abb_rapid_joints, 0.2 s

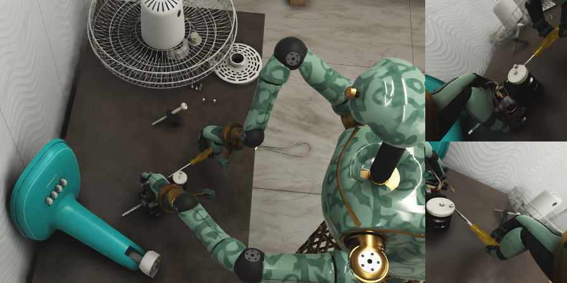R joints 130 17 30 121 66 58 -28, 422 -165 51, 14 9 -99, 72 -70 3, 11, tips 13 27 104, 19 50 106, 3 50 106. L joints 91 10 73 61 92 29 -172, 532 -36 49, 13 -11 -99, -68 71 -17, 71, tips 4 1 104, 18 -85 106, 3 -81 105. Torso joints 568. Camera 373 714 1615, 2 -50 -86, -100 -9 3
T_ROB_R: MoveAbsJ [130.1,17.2,30.3,121.1,65.6,58.3,-28.4], vmax, fine, tool0;
T_ROB_R: g_MoveTo 10.5;
T_ROB_R: Set_thumb [13.1,27.1,104.2];
T_ROB_R: Set_index [19.1,50.3,106.2];
T_ROB_R: Set_middle [3.3,50.1,105.7];
T_ROB_L: MoveAbsJ [91.5,9.9,72.7,61.3,92.1,29.2,-172.0], vmax, fine, tool0;
T_ROB_L: g_MoveTo 70.7;
T_ROB_L: Set_thumb [3.7,0.5,103.5];
T_ROB_L: Set_index [18.4,-84.6,105.6];
T_ROB_L: Set_middle [3.4,-80.9,105.2];
Set_torso [568.5];

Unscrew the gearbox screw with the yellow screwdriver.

T_ROB_R: MoveAbsJ [130.9,22.2,30.5,119.8,68.7,54.1,-35.3], vmax, fine, tool0;
T_ROB_R: g_MoveTo 0.5;
T_ROB_R: Set_thumb [14.5,43.3,98.9];
T_ROB_R: Set_index [17.1,36.4,101.0];
T_ROB_R: Set_middle [3.6,45.5,103.8];
T_ROB_L: MoveAbsJ [90.9,9.9,72.6,61.4,92.0,28.5,-172.3], vmax, fine, tool0;
T_ROB_L: g_MoveTo 55.9;
T_ROB_L: Set_thumb [14.6,-47.3,93.6];
T_ROB_L: Set_index [17.0,-53.6,107.5];
T_ROB_L: Set_middle [3.5,-63.7,103.8];
Set_torso [567.4];
